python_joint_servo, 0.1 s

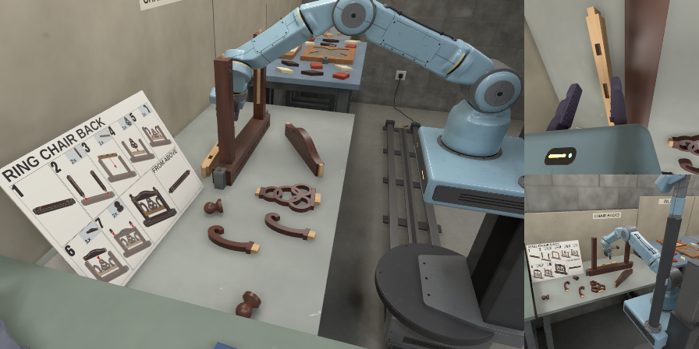R joints -8 61 -3 64 -39 58 -89, 753 21 113, 19 -32 -93, -98 -13 -16, 46. Torso joints 464. Base. Camera 386 1045 573, 22 -82 -53, -96 -27 1
arm.servo_j([-0.148, 1.057, -0.045, 1.112, -0.689, 1.004, -1.558])
arm.gripper.move(0.046)
torso.move(0.464)
base.move(0.000, 0.000, 0.000)

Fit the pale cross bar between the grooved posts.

arm.servo_j([-0.083, 1.178, 0.084, 0.863, -0.601, 1.231, -1.752])
